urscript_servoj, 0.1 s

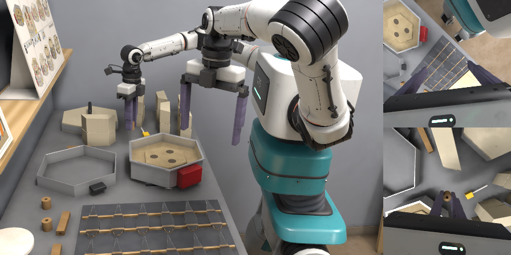R joints 103 43 -110 83 -80 80 -125, 535 -280 956, 1 -1 -100, -31 -95 0, 22. L joints 151 39 -114 127 -43 80 -46, 279 139 1137, 0 0 -100, -87 50 0, 128. Torso joints 391. Base. Camera 342 937 1493, -2 -92 -40, -100 -1 7
servoj([1.7964, 0.7574, -1.9232, 1.4437, -1.3916, 1.3957, -2.1829]) # right
rq_move(211) # right
servoj([2.6285, 0.6773, -1.9936, 2.2100, -0.7462, 1.4036, -0.8108]) # left
rq_move(0) # left
set_torso([0.391])
set_base([0.000, 0.000, 0.0000])

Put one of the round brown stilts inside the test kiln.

servoj([1.8518, 0.7269, -1.9325, 1.6062, -1.3679, 1.3947, -1.9886]) # right
rq_move(255) # right
servoj([2.6279, 0.6778, -1.9945, 2.2126, -0.7485, 1.4010, -0.8097]) # left
set_torso([0.392])
set_base([0.000, 0.000, -0.0001])
